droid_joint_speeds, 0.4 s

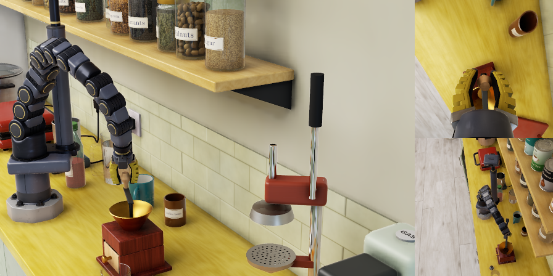R joints -53 13 15 20 -11 25 42, 280 281 209, -34 2 -94, 2 100 2, 25. Camera 1973 319 885, -94 10 -32, 11 99 -1

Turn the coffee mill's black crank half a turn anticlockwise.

[0.06, -0.02, -0.03, 0.03, -0.23, 0.00, -0.60, 0.74]
